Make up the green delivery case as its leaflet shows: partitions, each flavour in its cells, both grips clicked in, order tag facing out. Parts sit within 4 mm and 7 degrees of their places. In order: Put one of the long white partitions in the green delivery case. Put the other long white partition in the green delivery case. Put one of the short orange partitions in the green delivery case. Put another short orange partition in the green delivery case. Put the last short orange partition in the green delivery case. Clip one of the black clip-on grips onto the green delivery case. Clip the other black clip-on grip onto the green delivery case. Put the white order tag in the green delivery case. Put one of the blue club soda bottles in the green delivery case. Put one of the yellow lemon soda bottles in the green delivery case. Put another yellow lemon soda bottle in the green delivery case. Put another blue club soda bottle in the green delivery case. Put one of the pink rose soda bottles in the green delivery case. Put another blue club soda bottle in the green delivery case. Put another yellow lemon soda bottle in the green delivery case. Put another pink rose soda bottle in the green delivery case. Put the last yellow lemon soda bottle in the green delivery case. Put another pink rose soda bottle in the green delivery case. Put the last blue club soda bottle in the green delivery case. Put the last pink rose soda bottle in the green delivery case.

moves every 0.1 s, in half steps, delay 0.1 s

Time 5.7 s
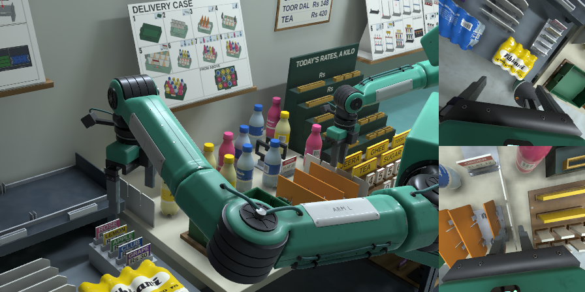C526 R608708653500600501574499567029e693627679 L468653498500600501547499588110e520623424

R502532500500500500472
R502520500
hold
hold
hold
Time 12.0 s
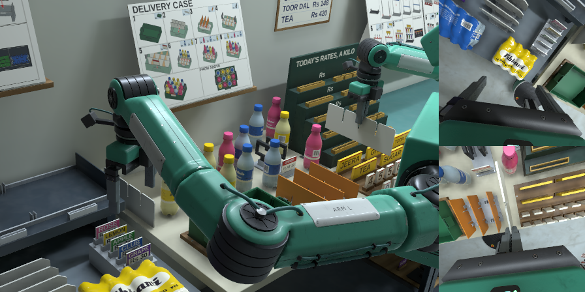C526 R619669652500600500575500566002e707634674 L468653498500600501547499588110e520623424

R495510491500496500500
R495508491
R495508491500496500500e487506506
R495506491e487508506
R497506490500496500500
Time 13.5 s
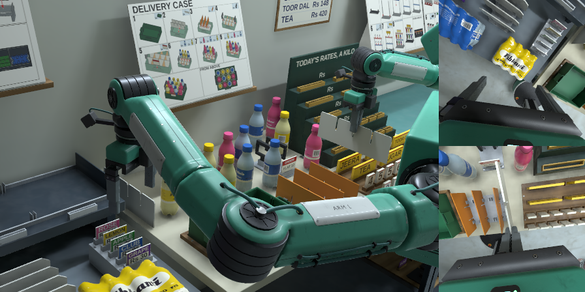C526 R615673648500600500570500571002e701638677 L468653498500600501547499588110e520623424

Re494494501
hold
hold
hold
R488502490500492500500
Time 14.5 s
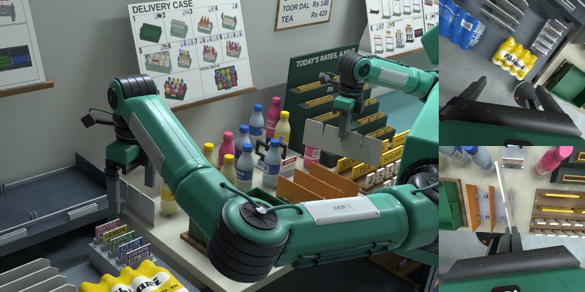C526 R601676638501600500550500586002e677649683 L468653498500600501547499588110e520623424

R428510442500462502500e388496507
R430510442500462502500e393490502
R429512444500460502500e392486494
R429512444500460500500e395494490
R431512444498462500500e403492485
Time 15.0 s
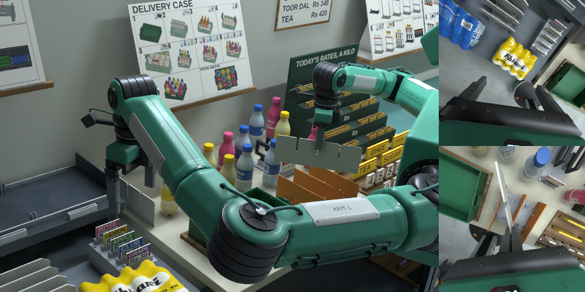C526 R581680623501600501516499599002e648647683 L468653498500600501547499588110e520623423

R431512444498462502500e408488482
R431512446500462502500e407494476
R431512446500462502500
R431512446498462500500
R431512446498462500500
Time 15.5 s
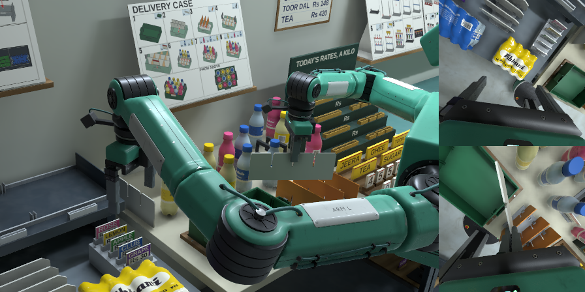C526 R562684608501600500481500598002e623647675 L468653498500600501547499588110e520623423

R431512446500462502500
R431512446500462502500
R431512444500462502500
R429512444498462502500
R429510444498464502500e433498446
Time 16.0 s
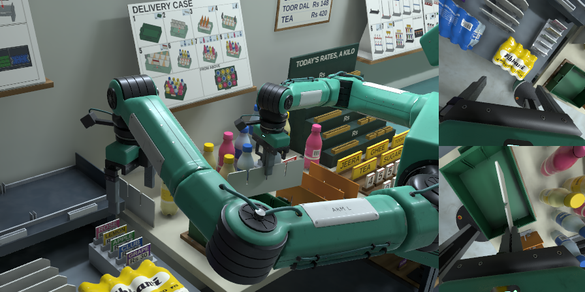C526 R540688592501600500444500583002e602649662 L468653497500600501547499588110e520623423

R436512449500468502500
R452516465500478502500
R473522480498488502500
R491514493498494502500
hold
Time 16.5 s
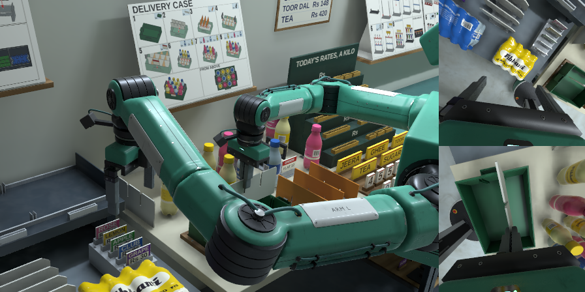C526 R530692585500600500433500574002e592650653 L468653498500600501547499588110e520623423

hold
hold
hold
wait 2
R503498504
hold
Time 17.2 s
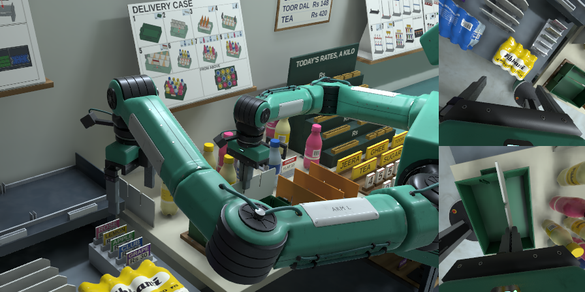C526 R531692585500600500433500574002e592650654 L468653497500600501547499588110e520623423

hold
hold
R506504497
R505512493502502500500
R505516495
R504516499
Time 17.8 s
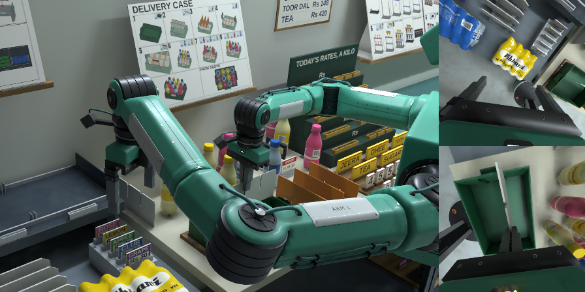C526 R531694585500600501433499574002e592651653 L468653498500600501547499588110e520623423

R502516502
R502518502
R502524500
R502530500
R502536502
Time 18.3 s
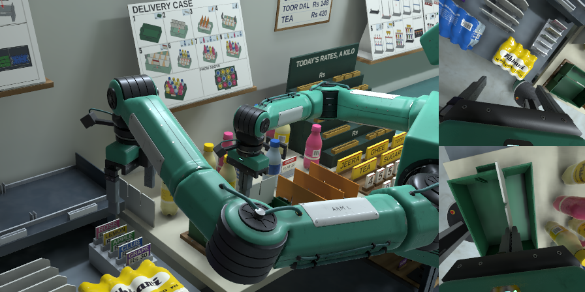C526 R531701584500600501433499574002e593654653 L468653497500600501547499588110e520623423

R502536502
R502536502
R502536500
R502528500
R504520499
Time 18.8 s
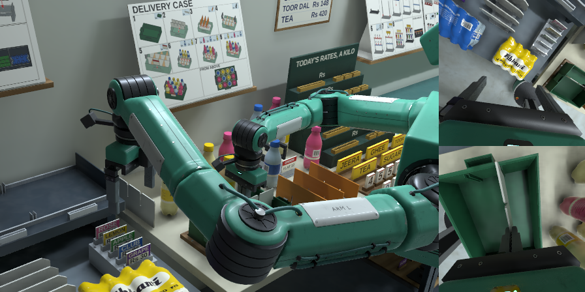C526 R531710585500600501433499574002e594660652 L468653498500600501547499588110e520623423

hold
hold
R502500502
hold
R502500502500500500518
hold
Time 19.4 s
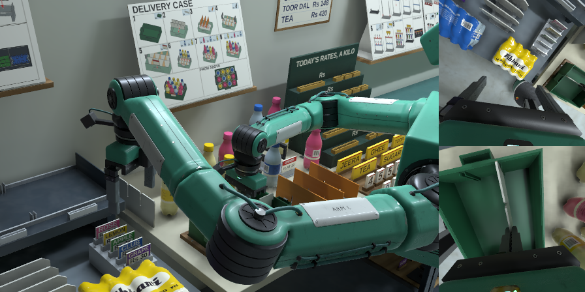C526 R531712585500600501433499574006e594660652 L468653497500600501547499588110e520623423

hold
hold
R502494500
R502476500e496482503
R502456502500500500513
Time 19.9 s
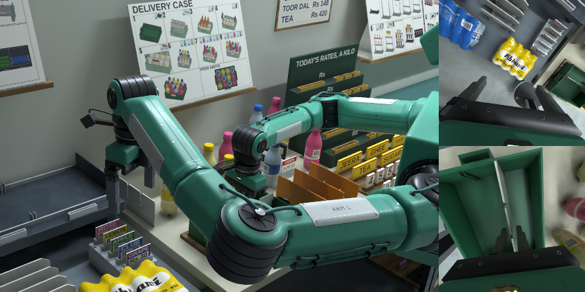C526 R531712585500600501433500574020e594659652 L468653498500600501547499588110e520623423

R498446500500504500500
R492450499498510500500
R480460499496520501500
R468472501496528503500
R460478500496532503500
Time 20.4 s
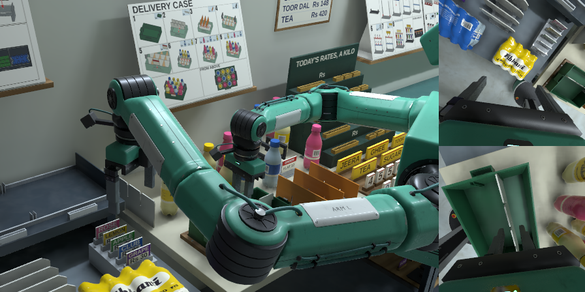C526 R527700585500600499441501581033e591654651 L468653497500600501547499588110e520623423

R459478498494536503500
R459476498494538503500
R462478500495538505500
R462478500495538505500
R462480500497538505500
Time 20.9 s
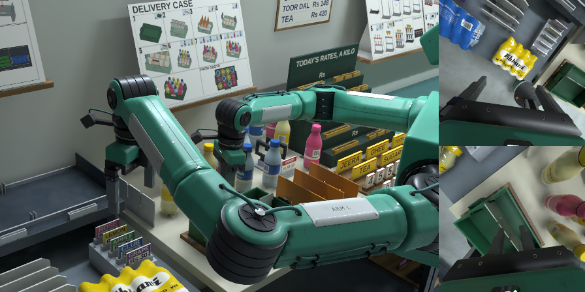C526 R516694584496600495472504596033e587653647 L468653497500600501547499588110e520623423

R462480500497538505500
R462480500497538507500
R460478500497538507500e485488482
R460478500497538507500e483482480
R460480502497538507500
